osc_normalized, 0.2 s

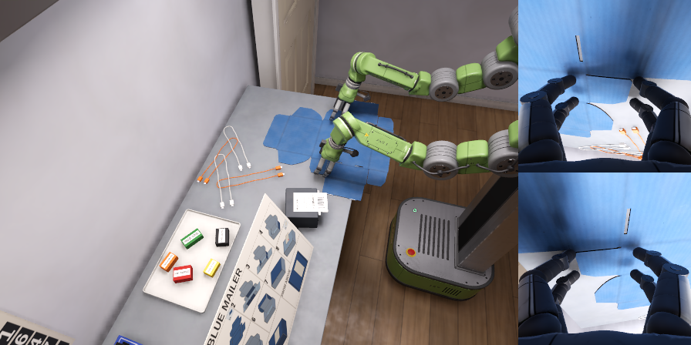R 621 -133 26, 27 12 -96, -2 99 12, 80, tips 18 -48 146, 18 48 147, -18 48 147, -18 -48 147. L 617 160 25, 27 -10 -96, -2 99 -11, 80, tips 18 48 147, 18 -48 147, -18 -48 147, -18 48 147. Base. Camera 492 976 1036, 27 -55 -79, -94 -34 -9

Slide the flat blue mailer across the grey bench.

[-0.041, -0.007, 0.007, 0.000, 0.000, 0.000, -0.26, 0.000, 0.000, 0.000, 0.000, 0.000, 0.000, 0.000, 0.000, 0.000, 0.000, 0.000, 0.000, -0.039, 0.005, 0.007, 0.000, 0.000, 0.000, -0.26, 0.000, -0.006, -0.001, 0.000, 0.000, 0.000, 0.000, 0.000, 0.000, 0.000, 0.000, 0.000, 0.000, 0.000, 0.000]
